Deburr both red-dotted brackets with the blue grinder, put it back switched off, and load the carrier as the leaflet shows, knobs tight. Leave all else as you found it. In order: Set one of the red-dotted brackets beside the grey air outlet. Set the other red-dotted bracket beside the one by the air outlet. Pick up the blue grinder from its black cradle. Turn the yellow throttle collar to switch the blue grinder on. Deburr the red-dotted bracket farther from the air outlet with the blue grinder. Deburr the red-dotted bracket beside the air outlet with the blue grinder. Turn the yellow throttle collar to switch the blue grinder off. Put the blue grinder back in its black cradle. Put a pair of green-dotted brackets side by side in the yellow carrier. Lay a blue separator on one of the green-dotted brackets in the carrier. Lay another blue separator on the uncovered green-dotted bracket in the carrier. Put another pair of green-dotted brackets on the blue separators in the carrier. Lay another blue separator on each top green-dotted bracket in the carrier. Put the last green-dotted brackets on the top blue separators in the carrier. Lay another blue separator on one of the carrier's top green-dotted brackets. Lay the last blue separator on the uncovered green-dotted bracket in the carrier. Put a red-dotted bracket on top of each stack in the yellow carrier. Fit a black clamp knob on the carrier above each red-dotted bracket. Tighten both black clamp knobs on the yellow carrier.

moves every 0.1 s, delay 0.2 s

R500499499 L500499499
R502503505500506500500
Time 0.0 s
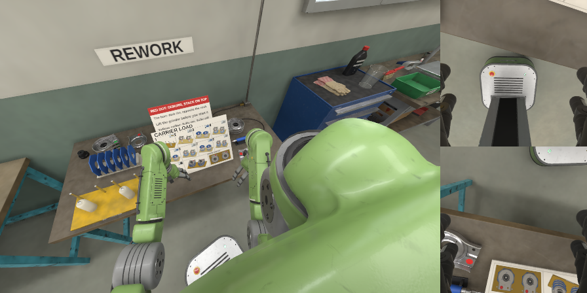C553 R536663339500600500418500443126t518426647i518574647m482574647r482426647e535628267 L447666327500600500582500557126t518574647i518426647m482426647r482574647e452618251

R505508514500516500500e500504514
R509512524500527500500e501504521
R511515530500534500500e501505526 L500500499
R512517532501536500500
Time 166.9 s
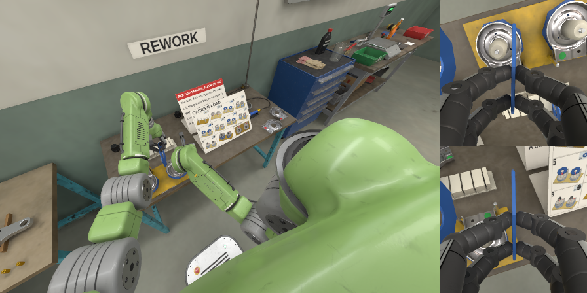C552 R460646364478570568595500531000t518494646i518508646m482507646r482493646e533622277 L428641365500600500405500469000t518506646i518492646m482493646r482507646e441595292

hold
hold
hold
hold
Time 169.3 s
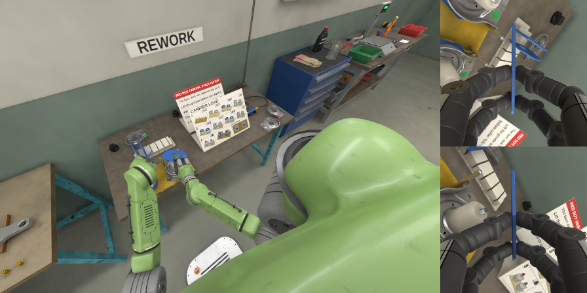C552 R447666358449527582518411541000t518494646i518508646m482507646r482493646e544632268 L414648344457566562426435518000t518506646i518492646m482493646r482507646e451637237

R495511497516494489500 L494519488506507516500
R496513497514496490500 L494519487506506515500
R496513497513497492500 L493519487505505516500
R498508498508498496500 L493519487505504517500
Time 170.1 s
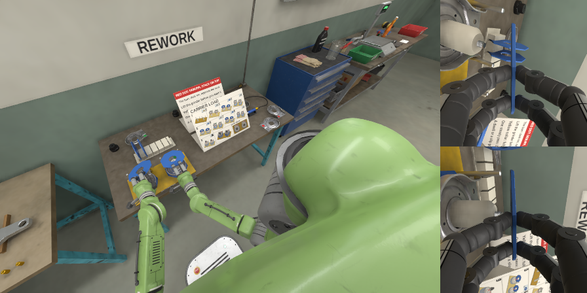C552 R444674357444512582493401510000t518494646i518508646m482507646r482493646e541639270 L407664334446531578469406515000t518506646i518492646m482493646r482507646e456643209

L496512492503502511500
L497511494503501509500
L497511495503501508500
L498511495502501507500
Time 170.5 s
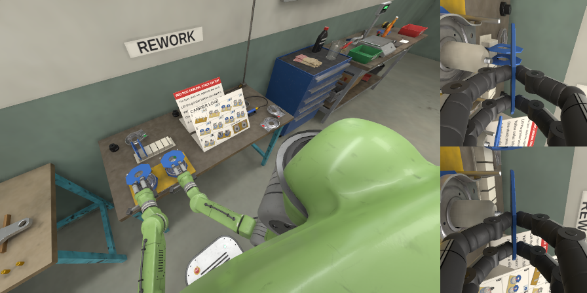C552 R444674357444512582493401510000t518494646i518508646m482507646r482493646e541639270 L405670331444519581485402513000t518506646i518492646m482493646r482507646e457643207

L498511495502501506500
hold
hold
L501498500
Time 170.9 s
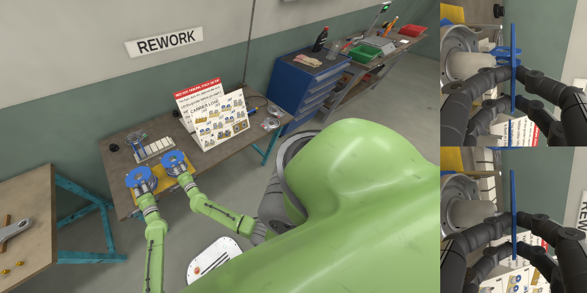C552 R444674357444512582493401510000t518494646i518508646m482507646r482493646e541639270 L404674329444512582493401510000t518506646i518492646m482493646r482507646e457643207

hold
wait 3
R501499499 L501499500
Li500525485m500524487r500476486
hold
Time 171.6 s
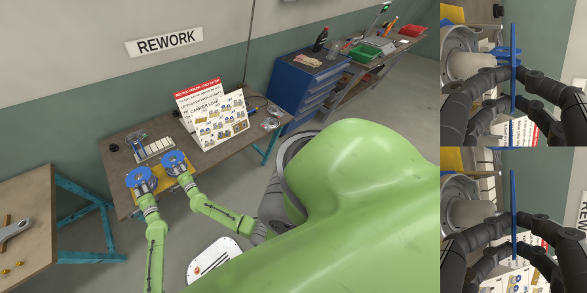C552 R444674357444512582493401510000t518494646i518508646m482507646r482493646e541639270 L404674330444512582493401510000t518506646i518492646m482493646r482507646e457643207

hold
R500509499500500499500 L501510499
R500519499499500499500 L502520498
R499524499 L502525498
R500523499 L501524499
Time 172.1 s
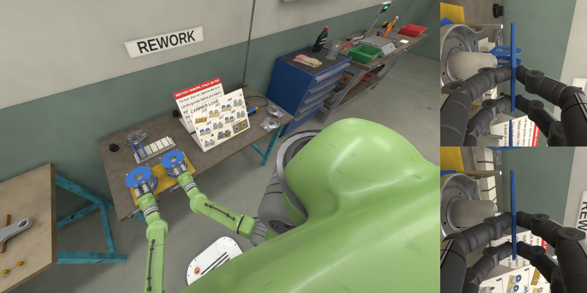C552 R444677357444513582492401510000t518494646i518508646m482507646r482493646e540639271 L404677330444512582493401510000t518506646i518493646m482493646r482507646e456643208

R500522499 L501524499
R501520499 L501521499
R501512499 L501512499
R501504499 L501504499
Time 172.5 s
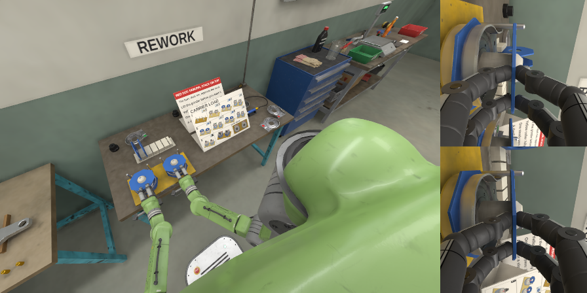C552 R444687357444513582492401511000t518494646i518508646m482507646r482493646e537641272 L405687330444512582493401510000t518506646i518493646m482493646r482506646e456644212

hold
hold
R501499499t500513493i500480489m500481490r500517491 Lt500488494i500519490m500519491r500482491
Rt500505498i500493497m500493497r500506497 Lt500496498i500507497m500507497r500493497
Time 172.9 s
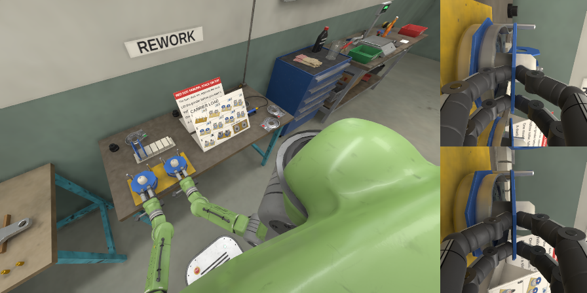C552 R444689357444513582492401511000t518494646i518508646m482507646r482493646e537641273 L405690330444512582493401510000t518506646i518493646m482493646r482506646e455644213

Rt500499500i500501500m500501500r500499500 Lt500501500i500499500m500499500r500501500
Rt500499500i500501500r500499500 Lt500501500i500499500r500501500
Rt500498500i500501500m500502500r500499500 Lt500501500i500499500m500499500r500501500
Rt500498500i500502500m500502500r500498500 Lt500502499i500498499m500498499r500502499
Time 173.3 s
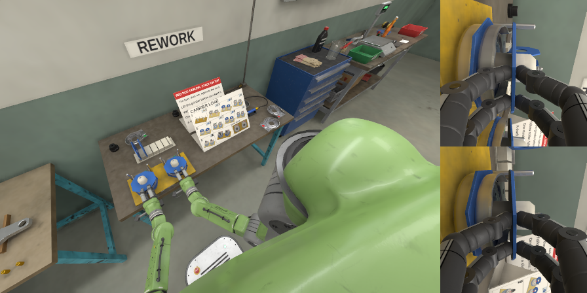C552 R444689357444514582492401511001t518492647i518510647m482509646r482492646e537641273 L405689330444512582493401510002t518508646i518491646m482491647r482508647e455644213

Rt500494500i500505500m500505500r500494500 Lt500506499i500495499m500495499r500506499
Rt500494500i500505500m500506500r500494500 Lt500506500i500494500m500494500r500507500
Rt500495500m500504500r500495500
Ri500502500r500496501 Lt500502501i500495502m500496501
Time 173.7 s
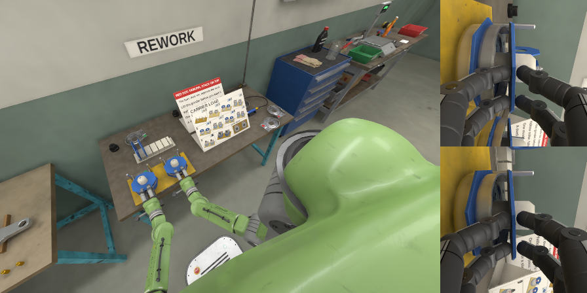C552 R444689357444513582492401511009t518487647i518513647m482513646r482488646e537641273 L405689330444512582493401510009t518513646i518488645m482488646r482512646e455644213

Rr500496501 L500500499
R501500499r500496501 L501500498i500495501m500496501
R502500497r500496501 L502501497i500495501
R504502494r500495501 L504503494i500495501
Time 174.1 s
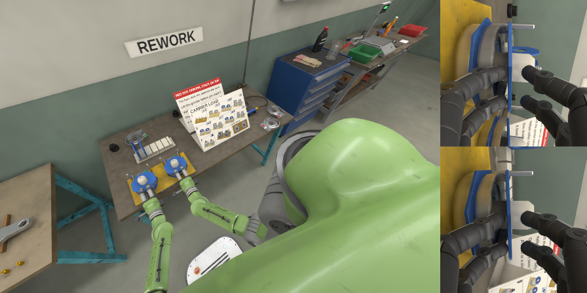C552 R443689357444513582492401511015t518484647i518516647m482515646r482486646e536641273 L405689330444512582493401510014t518516647i518486646m482485646r482516647e455644213

R507502489r500496501 L507502489m500497501
R513495482r500497501 L513495481i500496501m500499500
R516483477r500501500 L516483478i500501500m500501500
R514466480r500503500 L514471480i500503500m500502500
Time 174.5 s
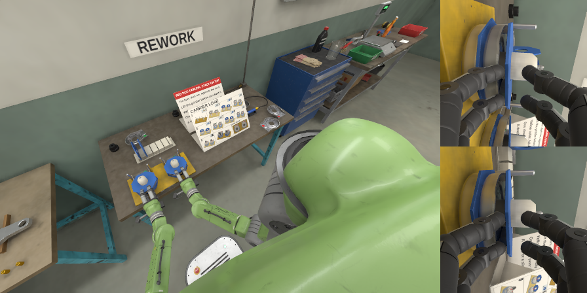C553 R446690353444514582492401511016t518484647i518516647m482515646r482481647e541641270 L407690326444512582493401510019t518516647i518481647m482482647r482516647e456643207

R509452486 L509462487m500502500
R504443494 L504458494
R501439499 L502457499
R499437501 L500457501
